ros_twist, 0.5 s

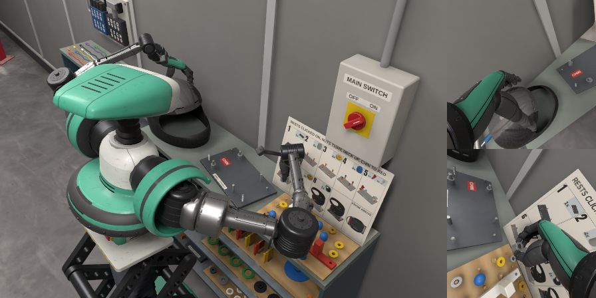R 543 -151 138, 0 -1 -100, 79 62 -1, 14, tips 15 32 124, 24 62 125, 6 60 125, -10 42 57, -22 42 51. L 464 379 311, -1 1 -100, -99 16 1, 96, tips 15 12 123, 21 -106 124, 4 -106 125, -13 -107 122, -28 -104 102. Base. Camera -300 -809 1095, 50 60 -62, 76 -65 0

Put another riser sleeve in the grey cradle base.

right_twist: {linear: {x: 0.025, y: 0.202, z: -0.045}, angular: {x: 0.00, y: 0.01, z: -0.33}}
right_gripper: {position: 0.000}
right_thumb: {thumb_x: 0.000, thumb_y: 0.000, thumb_z: 0.000}
right_index: {index_x: 0.000, index_y: 0.000, index_z: 0.000}
right_middle: {middle_x: 0.000, middle_y: 0.000, middle_z: 0.000}
right_ring: {ring_x: 0.000, ring_y: 0.000, ring_z: 0.000}
right_little: {little_x: 0.000, little_y: 0.000, little_z: 0.000}
left_twist: {linear: {x: 0.000, y: 0.000, z: 0.000}, angular: {x: 0.00, y: 0.00, z: 0.00}}
left_gripper: {position: 0.096}
left_thumb: {thumb_x: 0.000, thumb_y: 0.000, thumb_z: 0.000}
left_index: {index_x: 0.000, index_y: 0.000, index_z: 0.000}
left_middle: {middle_x: 0.000, middle_y: 0.000, middle_z: 0.000}
left_ring: {ring_x: 0.000, ring_y: 0.000, ring_z: 0.000}
left_little: {little_x: 0.000, little_y: 0.000, little_z: 0.000}
cmd_vel: {linear: {x: 0.000, y: 0.000}, angular: {z: 0.000}}
